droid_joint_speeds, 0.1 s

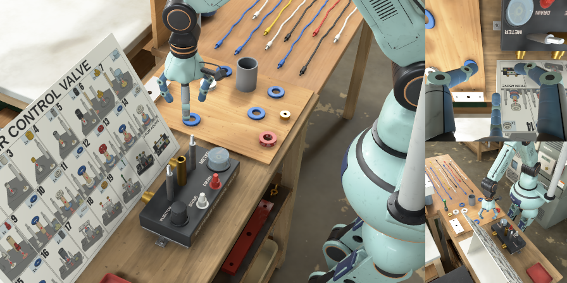R joints -17 26 102 -1 47 -42, 467 146 159, -1 1 -100, 50 86 0, 70, tips 0 -43 146, 37 22 146, -37 21 146. Torso joints 309. Base. Camera -49 1047 1067, 31 -63 -71, -89 -45 1

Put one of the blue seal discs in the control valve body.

[0.25, 0.17, 0.03, -0.01, -0.28, -0.16, 0.50, 0.000, 0.000, 0.000, 0.000, 0.000, 0.000, 0.000, 0.000, 0.000, 0.000, 0.000, 0.000, 0.00]
